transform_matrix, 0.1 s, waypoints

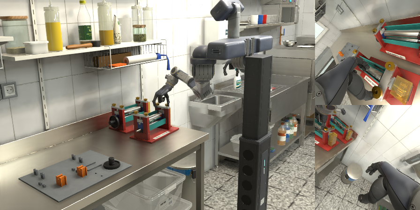R 280 -463 361, 0 0 -100, 100 1 0, 70, tips 15 4 124, 24 89 126, 6 89 125, -10 41 65, -22 39 59. L 553 -25 194, -1 0 -100, -45 -89 0, 67, tips 5 -3 123, 24 -84 125, 6 -85 125, -10 -40 66, -22 -39 59. Base. Camera -821 1602 768, 63 -73 -26, -76 -65 -3
right matrix: -0.005 1.000 0.003 0.280 1.000 0.005 0.004 -0.463 0.004 0.003 -1.000 0.361; gripper: 0.070; thumb: 0.015 0.004 0.124; index: 0.024 0.089 0.126; middle: 0.006 0.089 0.125; ring: -0.010 0.041 0.065; little: -0.022 0.039 0.059
left matrix: 0.894 -0.448 -0.010 0.553 -0.448 -0.894 0.003 -0.025 -0.010 0.002 -1.000 0.194; gripper: 0.067; thumb: 0.005 -0.003 0.123; index: 0.024 -0.084 0.125; middle: 0.006 -0.085 0.125; ring: -0.010 -0.040 0.066; little: -0.022 -0.039 0.059
base: 0.000 0.000 0.000

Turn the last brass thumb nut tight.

right matrix: -0.005 1.000 0.002 0.283 1.000 0.005 0.002 -0.462 0.002 0.002 -1.000 0.361; gripper: 0.071; little: -0.021 0.039 0.059
left matrix: 0.898 -0.440 0.005 0.568 -0.440 -0.898 0.017 -0.032 -0.003 -0.018 -1.000 0.195; gripper: 0.054; thumb: 0.020 -0.015 0.124; index: 0.024 -0.085 0.125; ring: -0.010 -0.040 0.065; little: -0.021 -0.040 0.060
base: 0.001 0.000 0.001
